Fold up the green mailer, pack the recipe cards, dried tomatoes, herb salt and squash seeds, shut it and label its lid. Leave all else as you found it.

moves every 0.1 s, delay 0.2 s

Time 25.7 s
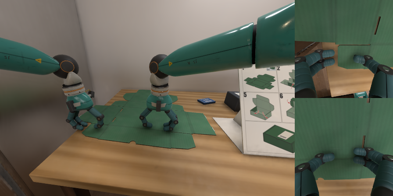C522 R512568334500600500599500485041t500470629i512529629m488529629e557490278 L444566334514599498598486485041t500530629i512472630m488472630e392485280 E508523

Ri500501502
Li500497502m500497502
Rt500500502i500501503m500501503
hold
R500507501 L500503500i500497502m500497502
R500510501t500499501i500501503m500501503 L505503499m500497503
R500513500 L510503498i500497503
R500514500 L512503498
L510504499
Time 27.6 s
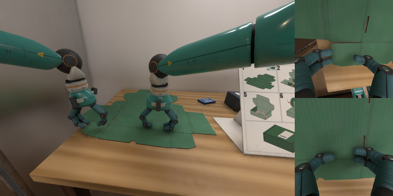C522 R512568334501600500599499485042t500471629i512529630m488529630e556490278 L448561333513599498598487486046t500530630i512467633m488467633e393483282 E508523

L516483500499501493500i500509497m500509497
L515487500498500492500i500509497
Rt500497502 L497500503499500493500m500508498
L478517506499501496500m500507499
Rt500497502 L477529505
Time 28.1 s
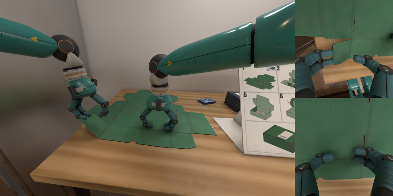C522 R512568334501600501599499485041t500471630i512529631m488529630e556490278 L452552332520598497597479486042t500530629i512471630m488471630e391480281 E508523

Ri500502504 L488531503i500497501m500497501
L501522501i500495502m500495502
Rt500497502m500503504 L508510501500500499500
L513504500500500500500i500497501m500497501
Ri500503503 L514500500
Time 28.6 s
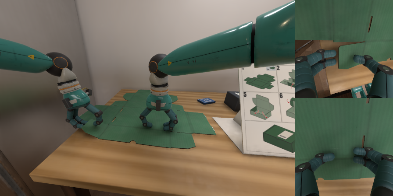C522 R512568334501600500599499485041t500470630i512529631m488529630e556490278 L445564333524597496596476485039t500530630i512474629m488474630e390485279 E508523

L511491500500500500500i500499500m500499500
L508483500500500498500e498488501
Rm500504504 L511476501499500494500
L517473500498500492500
L525478498498500490500
